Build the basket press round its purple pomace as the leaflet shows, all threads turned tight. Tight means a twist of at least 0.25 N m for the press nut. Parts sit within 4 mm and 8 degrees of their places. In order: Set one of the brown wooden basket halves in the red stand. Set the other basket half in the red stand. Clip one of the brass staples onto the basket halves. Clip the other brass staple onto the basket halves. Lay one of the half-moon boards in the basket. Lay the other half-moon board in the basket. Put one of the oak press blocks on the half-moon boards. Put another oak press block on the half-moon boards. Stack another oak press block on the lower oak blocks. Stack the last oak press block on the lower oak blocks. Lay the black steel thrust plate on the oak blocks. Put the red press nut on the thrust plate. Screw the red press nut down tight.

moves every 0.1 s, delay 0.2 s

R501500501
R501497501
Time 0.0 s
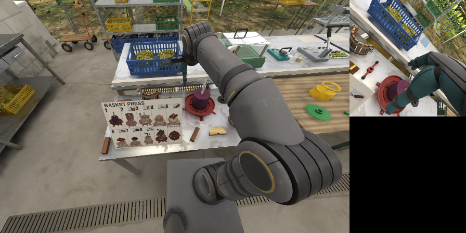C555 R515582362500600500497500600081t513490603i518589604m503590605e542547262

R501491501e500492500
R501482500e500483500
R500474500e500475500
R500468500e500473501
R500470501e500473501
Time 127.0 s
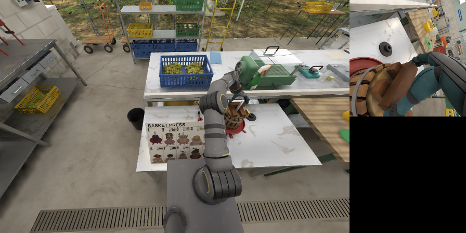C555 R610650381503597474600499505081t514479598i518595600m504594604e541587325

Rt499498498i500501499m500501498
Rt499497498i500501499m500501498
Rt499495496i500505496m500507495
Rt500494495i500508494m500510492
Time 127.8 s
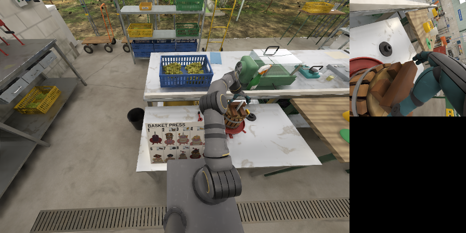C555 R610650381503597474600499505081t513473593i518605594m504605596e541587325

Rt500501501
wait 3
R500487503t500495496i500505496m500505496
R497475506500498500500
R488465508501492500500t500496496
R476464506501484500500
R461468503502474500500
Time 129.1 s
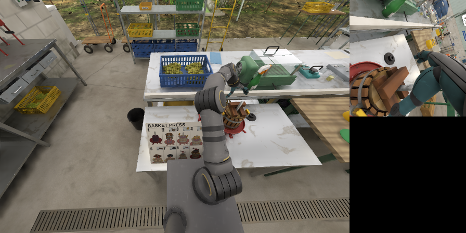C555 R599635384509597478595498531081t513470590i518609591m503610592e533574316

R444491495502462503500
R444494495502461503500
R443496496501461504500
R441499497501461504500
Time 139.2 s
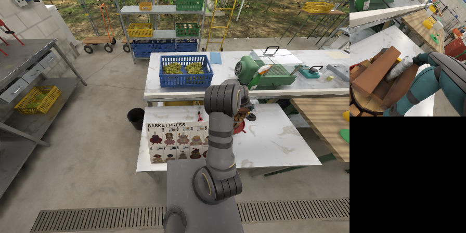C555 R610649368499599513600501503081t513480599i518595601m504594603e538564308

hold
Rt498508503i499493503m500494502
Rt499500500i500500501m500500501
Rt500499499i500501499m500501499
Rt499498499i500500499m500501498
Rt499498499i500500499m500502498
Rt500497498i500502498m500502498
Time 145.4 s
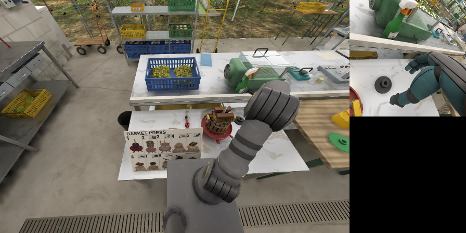C555 R623640371491600504571503570058t513504604i518573605m504575605e561557295

R525566522499465496500t500509500i500495500m500496500
R520568518500464496500t500499500i500503500
R515569514502465496500
R510564509503470496500
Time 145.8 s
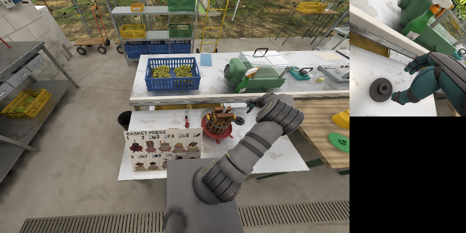C555 R633662378495600498539504592049t513509605i518569605m504574605e581574300

R507554505503477497500
R503538502502486498500
R501521501502493499500
hold
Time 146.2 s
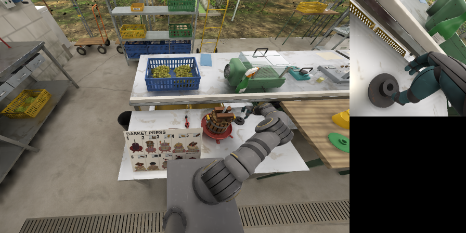C555 R637683381499600499506501600052t513507605i518572605m504573605e594598301

hold
R500500500500500500500
hold
hold
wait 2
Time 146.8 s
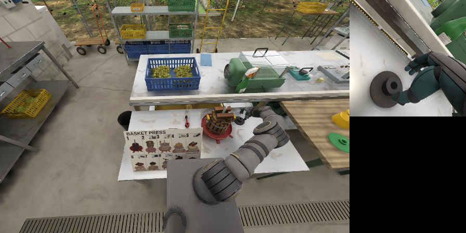C555 R637687382500600500503500600053t513507605i518572605m504573605e596604301

hold
R499499500
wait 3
R500513500
R500525500
R500532500
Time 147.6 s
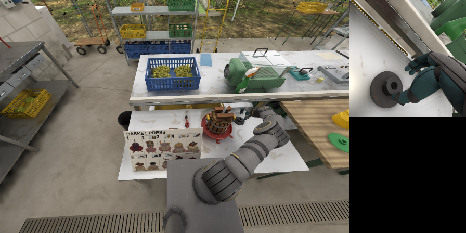C555 R637687382500600500503500600053t513507605i518572605m504573605e596604301

R500528501
R499518501
hold
R499502500
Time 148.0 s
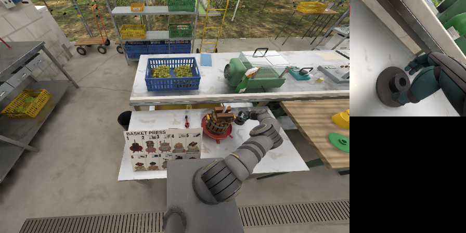C555 R637696382500600500503500600053t513507605i518572605m504573605e595612302

hold
hold
Rt500502500i500497500m500497500
Rt500504500i500495500m500495500
Ri500495500m500495500
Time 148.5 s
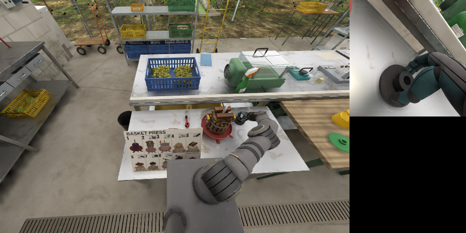C555 R637698382500600500503500600052t513507605i518572605m504572605e595613302

Rt500504500i500495500m500495500
Rt500504500i500495500m500495500
Rt500504500i500495500m500495500
Rt500504500i500495500m500495500
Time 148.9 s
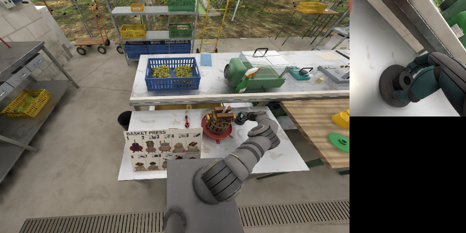C555 R637698382500600500503500600042t513511605i518566605m504566605e595613302

Rt500504500i500495500m500495500
Rt500504500i499500500m500495500
Rt500505500i500501500m500500499
Rt500508499i500494499m500497499
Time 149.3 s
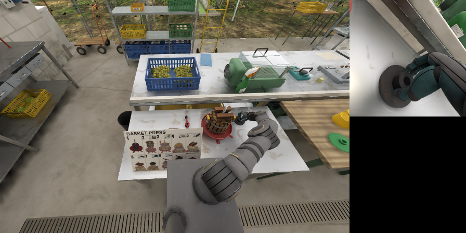C555 R637698382500600500503500600033t513515605i518561605m504561606e595613302

Rt501517496i500488497m500494498
R500497500t502524493i499483496m500490497
R500486500
R499470500t502524493i499483496m500490497
R497450500500499500500
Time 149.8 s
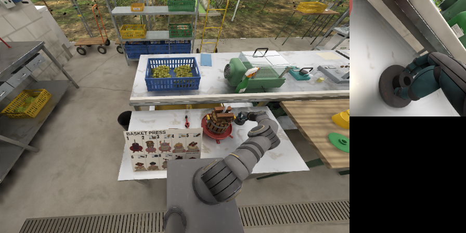C555 R636698382500600500503500600030t513518605i518560605m504560605e595613302

R493434498500497500500t502524492
R487426496500494500500
R480424494500492500500
R472426492499489500500
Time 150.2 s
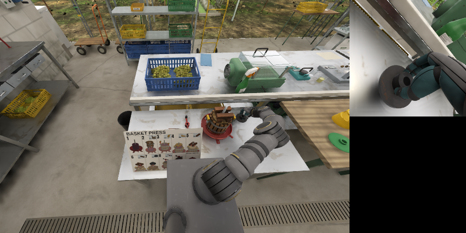C555 R636685381500600500501500600029t513517605i517559606m503560605e595601300

R466429491499487500500
R460432489500484500500
R456435487500483501500
R453438486500482501500
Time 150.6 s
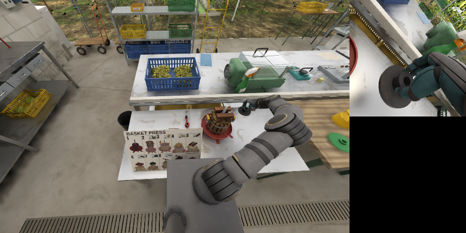C555 R627659379500600500490500599029t513518604i517560606m503560605e591582294

R451440484500482501500
R448444482500482500500
R444450479500483500500
R441463478499484500500
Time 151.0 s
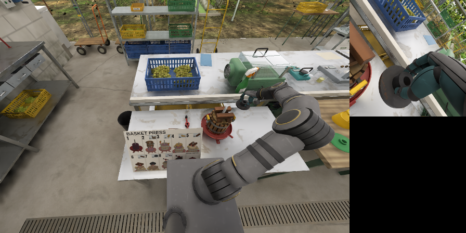C555 R612638374500600500470500595029t513518604i517560606m503560605e584567287

R441477478499486501500
R449493482499489501500
R461504486500492501500
R477506492
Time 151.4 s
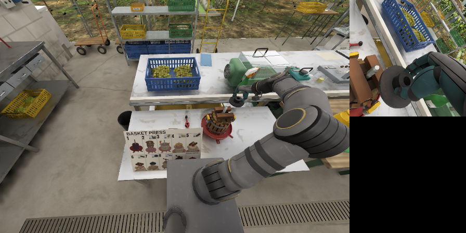C555 R593624367501600500452500588029t513518604i517560606m503560605e572556279

hold
hold
hold
R499508501499500502500t501524493i500483495
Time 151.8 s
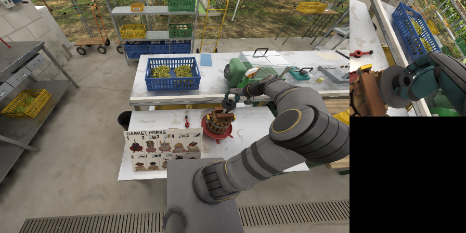C555 R582626363500600500447500584029t513518604i517560606m503560605e567553276

R499517501499500503500
R499525501
R500526500
R500524500
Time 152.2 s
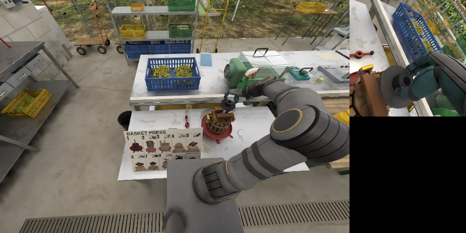C555 R582628363498600499446500584029t513518604i518559606m503560605e569554277

R500521500
R500518500
R500514500
R500509500
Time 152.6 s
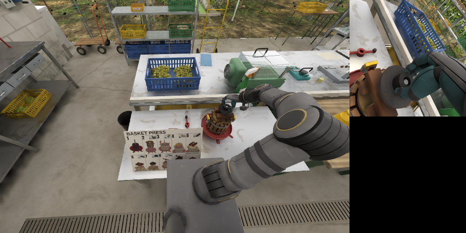C555 R582638363497600499446499584029t512518604i518559606m503560605e573556279

R500503500
hold
hold
R500500500t501519495i499488496m501493498
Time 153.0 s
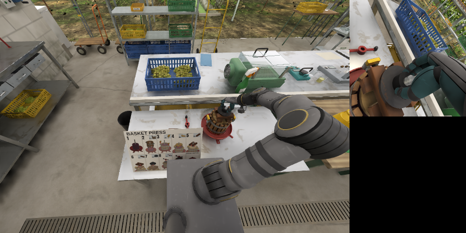C555 R582642363497600499446499584029t512518604i518559606m503560605e575557279

Rt500506499i500496499m500498499
Rt500499500i500501500m500501500
Rt500499500i500501500m500501500
Rt500499500i500502500m500502500
Rt500498500i500502500m500503500
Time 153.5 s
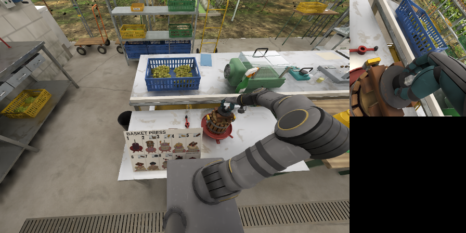C555 R582642363497600499446499584033t512515605i518561606m503561605e575557280

Rt500495500i500506500m500505500
Rt500494500i500507500m500506500
Rt500496500m500505500
hold
hold
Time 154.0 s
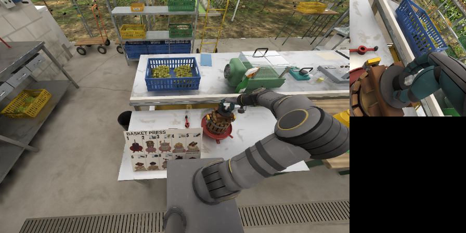C555 R582642363497600499446499584044t512510605i518567606m503567605e575557280

Rt501500500i499500500
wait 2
R500485501t500497500i500503500m500503500
R499470502500501500500
R497460506501504500500t500498500
R493462512501510500500
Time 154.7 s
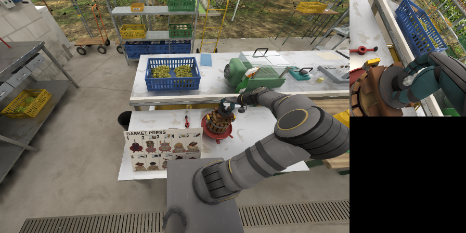C555 R582639363497600499446499584049t513509605i518570606m503570605e574557279

R489474523500519500500
R484487533500527499500
R479501540500534499500
R476511541500537499500
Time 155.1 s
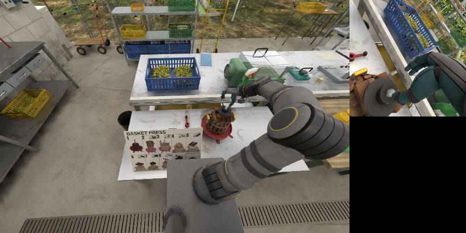C555 R579628369498600500459499591051t513507605i518571605m503571605e567553278

R473517536500538499500
R471521529500536499500
R469524521501535499500
R467527514501534499500
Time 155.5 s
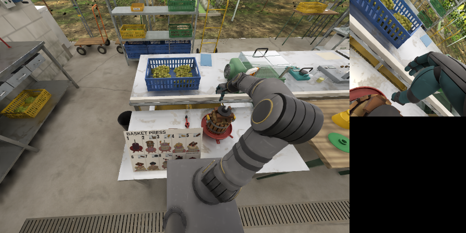C555 R571632381499600499502501600052t513507605i518571605m503571605e559552285

R465531507500534499500
R462536501500536499500
R460542495499539499500
R460547490500540498500e445523524
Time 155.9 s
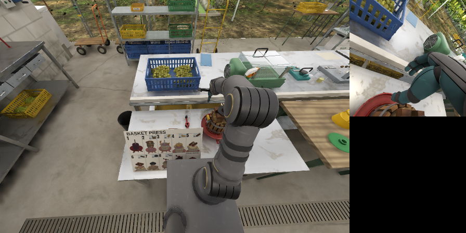C555 R560641386498600500541501591052t513507605i518571605m503571605e546554293

R461552485500541498500
R462557481500540499500
R462561477500540499500
R463563475500540500500
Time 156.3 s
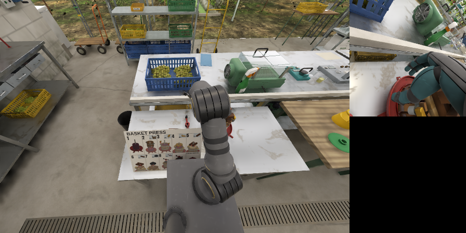C555 R546658382500600499579501562052t513507605i518571605m503571605e527561302

R466560475500537500500
R472552479500530500500
R480539485500521500500
R490523492500512500500
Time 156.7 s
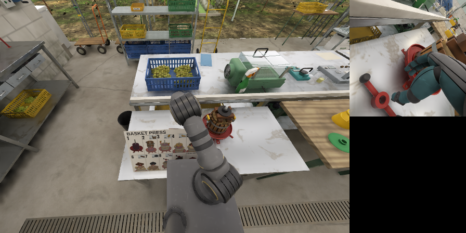C555 R533679374500600500598500520052t513507605i518571605m503571605e513575310

hold
hold
hold
R500499500
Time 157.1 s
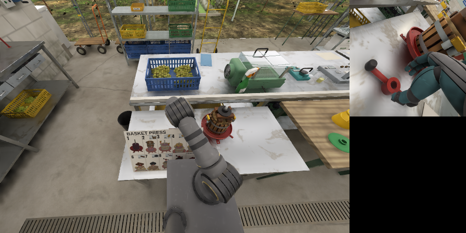C555 R529687371500600500600500505052t513507605i518571605m503571605e509584313

hold
R500504500
R501516500
R501527500
R501531500
R501525500
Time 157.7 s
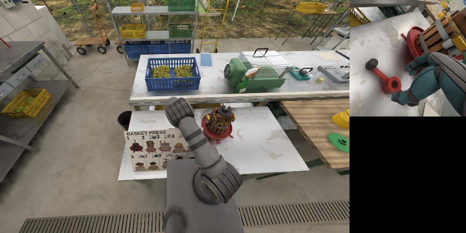C555 R529689371500600500600500506052t513507605i518571605m503571605e508585313

R501515500
hold
hold
hold
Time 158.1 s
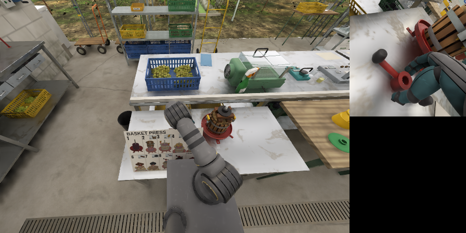C555 R529698371500600499600500506052t513507605i518571605m503571605e507592316

hold
hold
hold
R502499500
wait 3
Rt500502500i500499500m500498500
